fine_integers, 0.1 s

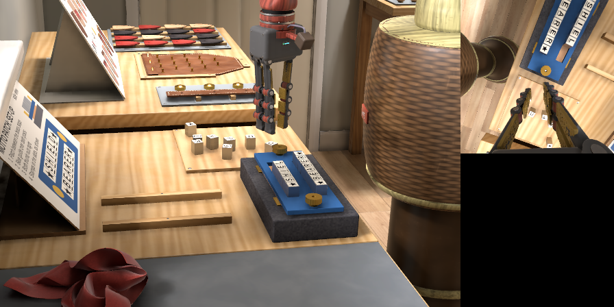R 410 181 95, -1 0 -100, 81 58 0, 29. Camera 527 1555 555, -2 -93 -36, -100 2 1
40974,18094,9455,-14333,-27861,-10,2852

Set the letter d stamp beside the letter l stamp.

40904,13598,8439,-12294,-28942,84,2852
